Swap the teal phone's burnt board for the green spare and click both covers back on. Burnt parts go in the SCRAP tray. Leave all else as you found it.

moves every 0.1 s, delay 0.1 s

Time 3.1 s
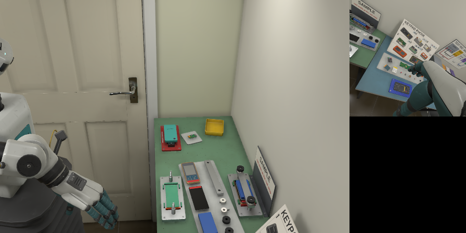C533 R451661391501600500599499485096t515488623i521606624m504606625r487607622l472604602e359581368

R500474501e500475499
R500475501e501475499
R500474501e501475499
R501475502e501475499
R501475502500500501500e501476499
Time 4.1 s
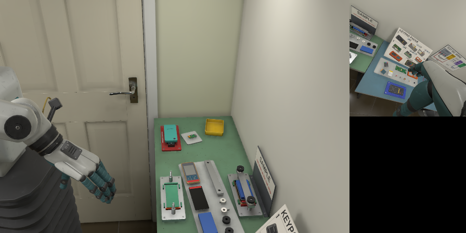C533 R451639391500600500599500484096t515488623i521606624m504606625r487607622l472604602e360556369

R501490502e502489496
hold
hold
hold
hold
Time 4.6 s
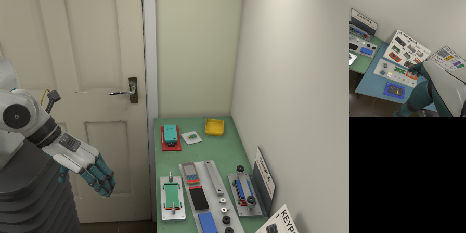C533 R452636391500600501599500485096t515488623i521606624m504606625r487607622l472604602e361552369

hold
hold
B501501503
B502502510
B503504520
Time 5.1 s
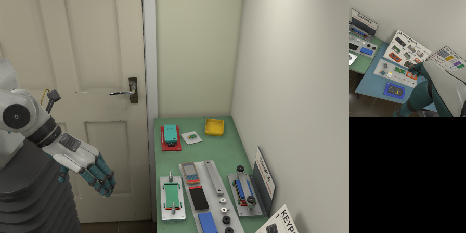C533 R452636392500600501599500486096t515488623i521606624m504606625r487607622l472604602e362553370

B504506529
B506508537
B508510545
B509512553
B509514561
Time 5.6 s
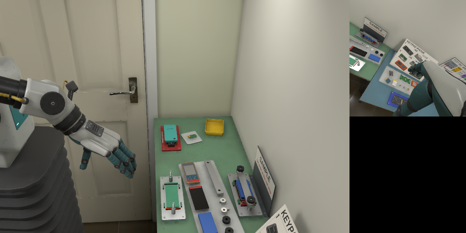C533 R465636409500600500600500500096t515488623i521606624m504606625r487607622l472604602e379552374

B510515567
B511516573
B512517577
B512518581
B513519585
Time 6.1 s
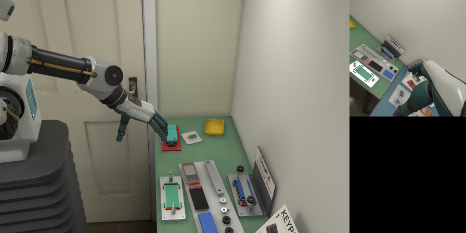C533 R482636444500600500597500526096t515488623i521606624m504606625r487607622l472604602e408552389

B513519587
B514519588
B513519587
B513519586
B513519585
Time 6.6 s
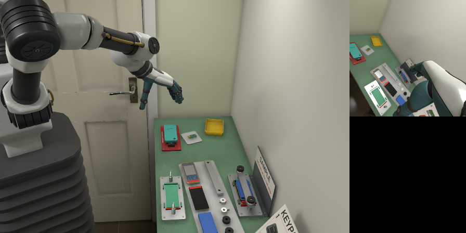C533 R490636490499600500584500554096t515488623i521606624m504606625r487607622l472604602e436552414

B513518582
B512518578
B511516572
B510515568
B510514562
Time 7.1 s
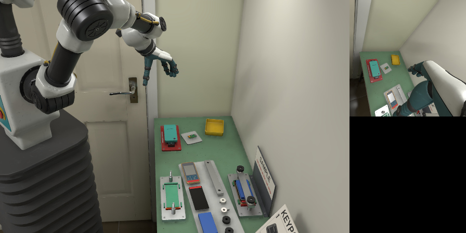C533 R485636531499600500567501575096t515488623i521606624m504606625r487607622l472604602e454552443

B509512555
B508510547
B506508539
B505507530
B503505521
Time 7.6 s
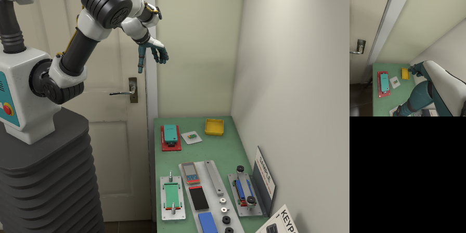C533 R477636554499600500554500584096t515488623i521606624m504606625r487607622l472604602e460553462

B502503512
hold
hold
hold
hold
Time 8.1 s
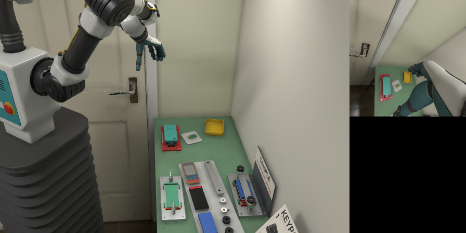C533 R475636557499600500552500585096t515488623i521606624m504606625r487607622l472604602e461553464

hold
hold
hold
R498499502501500501500
R497499503502501502500
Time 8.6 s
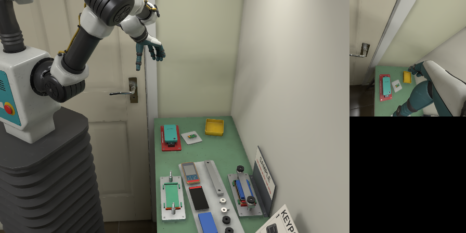C533 R475636557499600500552500585096t515488623i521606624m504606625r487607622l472604602e461553465

R495499505504503505500
R493498507505504507500
R491498510508505510500
R489497513509506512500
R487496514511508514500
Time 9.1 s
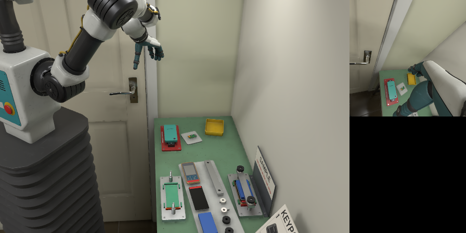C533 R472635560487599511558499582096t515488623i521606624m504606625r487607622l472604602e463555464

R486494516512509516500
R485493517514510519500
R485491518515511523500
R486488518516512525500
R487485519517513528500
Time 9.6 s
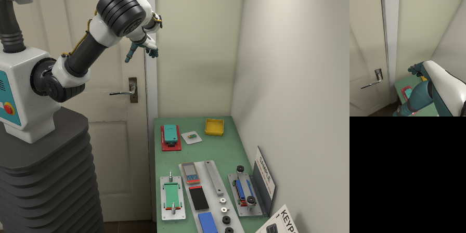C533 R464632569461585536570503571096t515488623i521606624m504606625r487607622l472604602e469560462

R488481520518515531500
R490478519518515534500
R493475518518516536500
R497473516519516539500
R502471514519517541500
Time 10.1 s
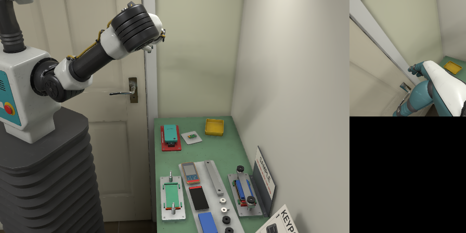C533 R460620579439540568579527556096t515488623i521606624m504606625r487607622l472604602e478571458

R508470511519517544500
R514469508519517547500
R519471504520516549500e517537490
R525474501520516550500
R531476497521516552500
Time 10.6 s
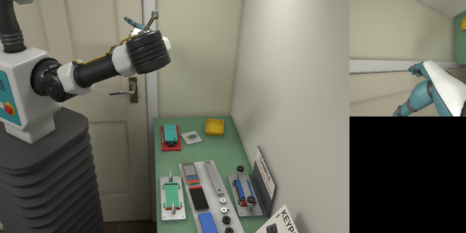C533 R468604582457471585557564551096t515488623i521606624m504606625r487607622l472604602e485585454

R537481493521515554500
R541487488523515555500
R544494483524515556500
R546502479525514556500
R547510476526514556500
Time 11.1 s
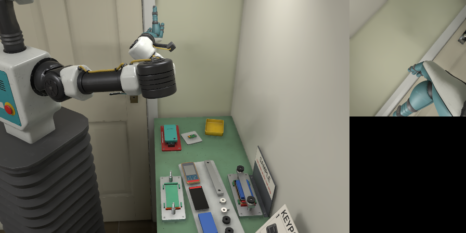C533 R491597574526431568506571570096t515488623i521606624m504606625r487607622l472604602e490603450

R546517473527514555500
R544524471528514554500
R540531469529514552500
R535536470530514550500
R530538474530513548500
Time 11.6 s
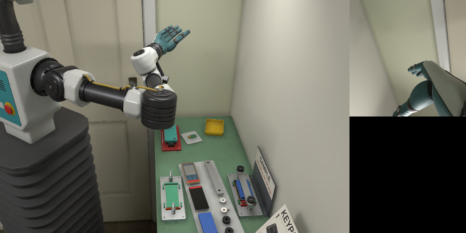C533 R515611558588462527481523596096t515488623i521606624m504606625r487607622l472604602e490624446

R525538479530512546500
R521537483529511543500
R517537485529511541500
R513537487529511539500
R510537489529512537500
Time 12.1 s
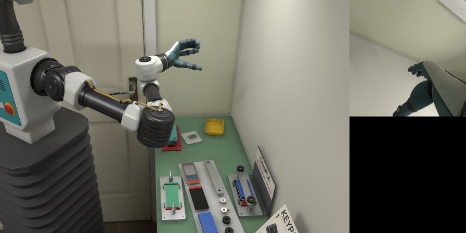C533 R525632548597523505503468595096t515488623i521606624m504606625r487607622l472604602e487637444

R508538489529513536500
R507540487528516535500e490531500
R507544485525520534500e489528499
R507546481521523532500e492515499
R506550477519526532500e491521500
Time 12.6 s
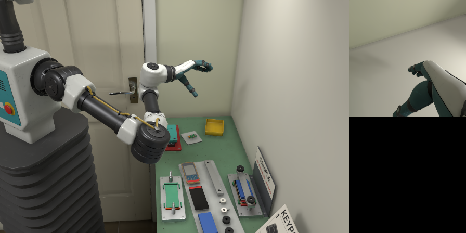C533 R529654540570571502552447567096t515488623i521606624m504606625r487607622l472604602e483649444

R503550475517528530500e490519500
R499547475514528527500e491517500
R496546475512527524500e492516499
R493541477510526521500e492514500
R491538478508525519500
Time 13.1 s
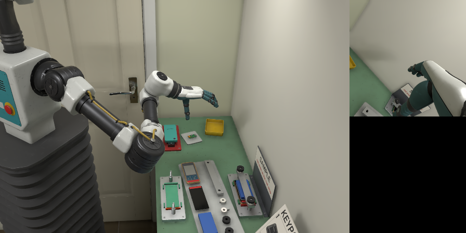C533 R527678527534594499592468522096t515488623i521606624m504606625r487607622l472604602e478658444

R490534480506524517500
R489530481505522515500
R489526484504520513500
R489521485502518510500
R489520488502516509500
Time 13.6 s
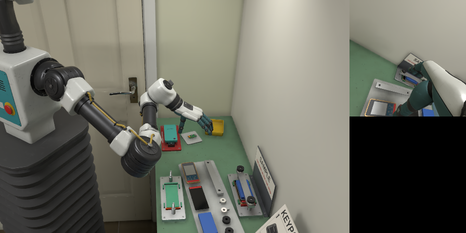C533 R522693518510600500598490486096t515488623i521606624m504606625r487607622l472604602e476662443

R490516490501513507500
R492512492500511506500
R493510494500509505500
R494507496500506503500
R496504498500504502500
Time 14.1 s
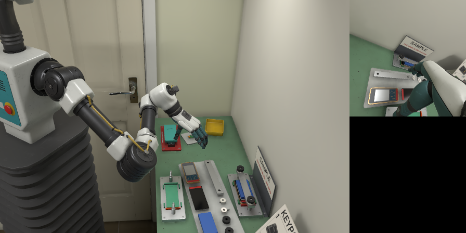C533 R518699513500600500595500469096t515488623i521606624m504606625r487607622l472604602e473666444

hold
hold
hold
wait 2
R499498503
R498498504
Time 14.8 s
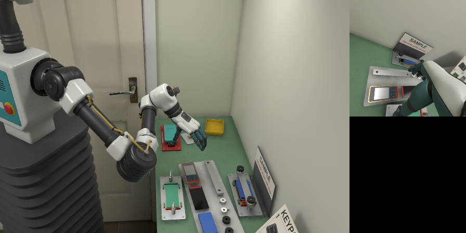C533 R517700513499600501594501467096t515488623i521606624m504606625r487607622l472604602e473666444

R498498504
hold
hold
hold
B501501504
B503503516
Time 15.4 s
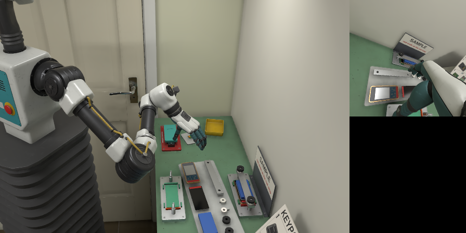C533 R517699514499600501594501467096t515488623i521606624m504606625r487607622l472604602e472669446

B506506533
B508510549
B510513561
B512515570
B513515573
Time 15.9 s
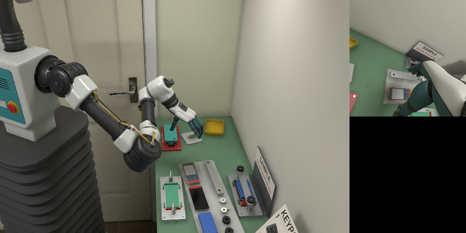C533 R512699540499600501598501482096t515488623i521606624m504606625r487607622l472604602e478669470

B512515572
B510513563
B508511551
B506507537
B503504519
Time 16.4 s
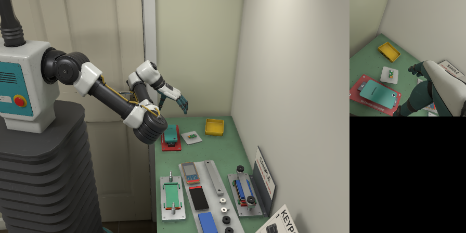C533 R497699578499600500600501504096t515488623i521606624m504606625r487607622l472604602e480668499

hold
hold
hold
hold
hold
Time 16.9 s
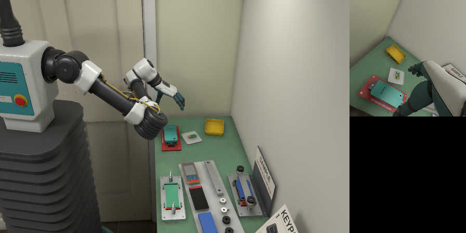C533 R496699580499600500600501506096t515488623i521606624m504606625r487607622l472604602e480668500

hold
hold
hold
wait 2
Rr500497501
Ri501500500m501500500r500476499l501488505
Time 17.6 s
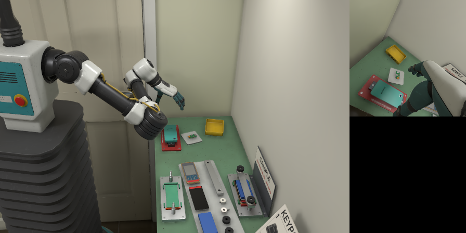C533 R496699580499600500600501506096t515488623i521606624m504606625r487607622l472604602e480668500

Ri502500500m502500500r501442481l505457504
Rr502439455l507437481
Ri502500500r502461450l505449456
Rl503476457
Rr501499488
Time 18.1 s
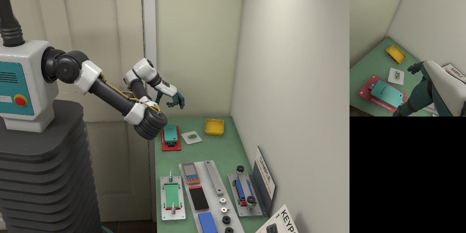C533 R496699580499600500600501506096t515488623i523605624m506606625r489540576l478538576e480669500

Rl500501491
R498502501t500508501i500489501m500492500r501500495l500501496
R499510501t500512501i500485501m500488500
R500522500500500499500t500514501i500487500m500488500
R501535500t500511500i500496500m500489500
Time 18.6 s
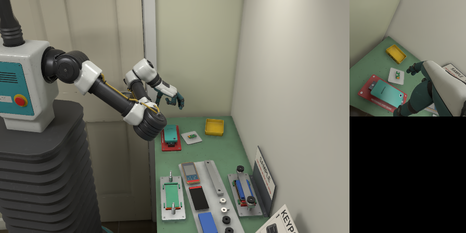C533 R496702580499600500600501506083t515497624i524593626m506597625r490540566l478539560e476673500

R502545499500500498500t500506500i500497500m500495500
R503549498t500501500i500499500m501500500
R502547497500499498500t500508500i500494500m500497500r500501499l501500499
R502538498500499498500t500501500i500499500m500498500r499500500
R501526499
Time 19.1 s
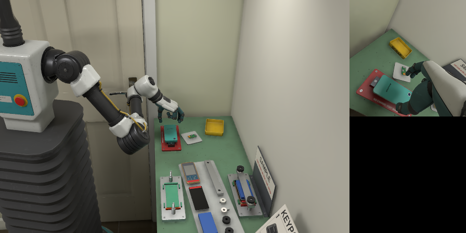C533 R497723579501600500600499507066t515507624i524587625m506590625r490540565l479539560e460687498

R500513500r500500501
hold
hold
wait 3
R500498500
hold
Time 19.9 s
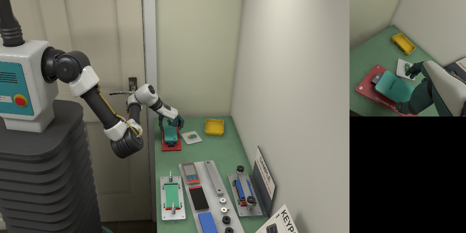C533 R498728579502600500600498507068t515506624i524588625m506589625r490540566l479539559e458689497

hold
hold
R499508501
R499517501
R499521501
